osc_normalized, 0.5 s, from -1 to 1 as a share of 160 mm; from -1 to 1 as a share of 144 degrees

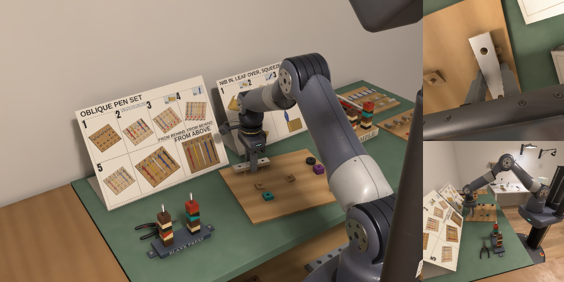R 623 -181 24, -1 0 -100, 94 -34 0, 25. Base. Camera -283 668 876, 68 -52 -52, -63 -78 -4

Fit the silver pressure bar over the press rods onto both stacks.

[-0.068, 0.361, 0.320, 0.000, 0.000, 0.015, 0.99, 0.000, 0.000, 0.000]
